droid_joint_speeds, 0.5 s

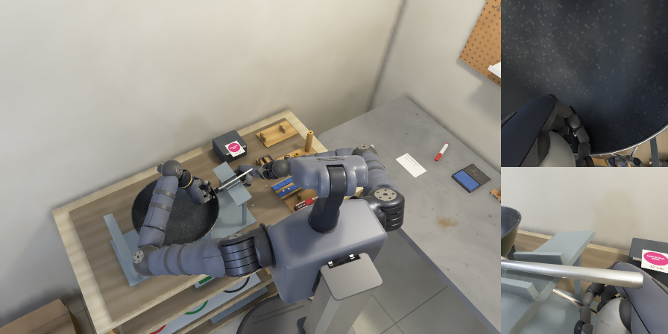R joints 66 25 -96 93 32 -25 91, 530 92 103, -12 61 -78, 95 30 9, 0, tips 18 40 106, 19 55 107, 7 45 63, -11 43 56, -22 42 51. L joints 38 51 -34 102 92 -94 164, 486 205 180, 27 -83 -49, 57 -27 78, 0, tips 16 -38 107, 20 -48 106, 7 -45 63, -10 -43 56, -22 -42 51. Torso joints 730. Base. Camera -417 386 1478, 58 -22 -78, -33 -94 2

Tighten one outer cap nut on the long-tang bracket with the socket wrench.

[0.61, -0.24, -0.73, -0.23, 1.40, 0.42, -0.63, 1.00, 0.000, 0.000, 0.000, 0.000, 0.000, 0.000, 0.000, 0.000, 0.000, 0.000, 0.000, 0.000, 0.000, 0.000, 0.000, 0.00, 0.00, 0.00, 0.00, 0.00, 0.00, 0.00, 1.00, 0.000, 0.000, 0.000, 0.000, 0.000, 0.000, 0.000, 0.000, 0.000, 0.000, 0.000, 0.000, 0.000, 0.000, 0.000, 0.000, 0.000, 0.000, 0.000]
